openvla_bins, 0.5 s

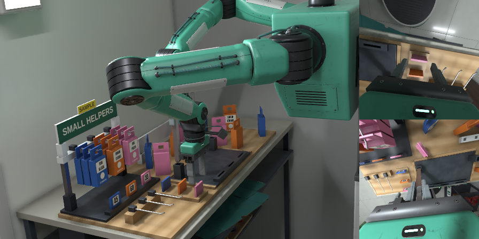R -17 5 1663, 8 95 30, 47 -30 83, 15. L 57 178 1562, 8 95 29, -47 29 -83, 66. Base. Camera 724, -8 -95 -29

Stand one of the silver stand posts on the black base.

131 153 136 130 128 128 25 130 157 137 128 128 128 153 128 128 128
